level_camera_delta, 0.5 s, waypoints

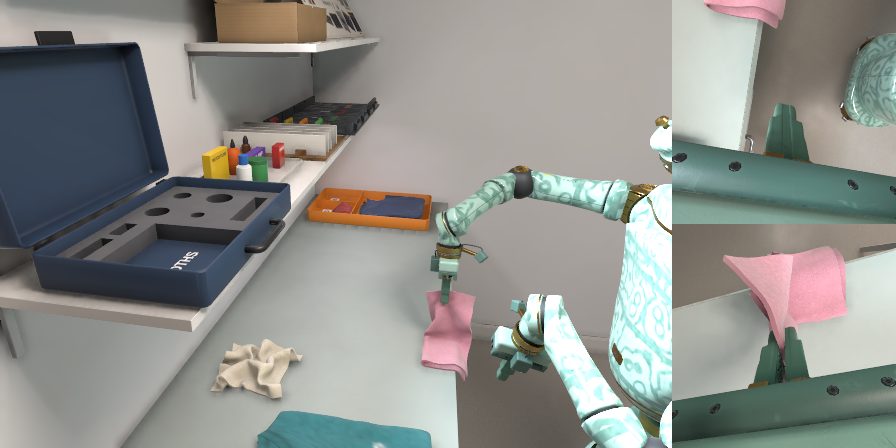R 295 671 1101, -3 99 -13, -20 -14 -97, 5. L 367 697 827, -16 93 32, 95 24 -21, 0. Base. Camera 1606, 0 38 92, 100 0 0

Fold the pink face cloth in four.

R504511518490500502495 L500500500
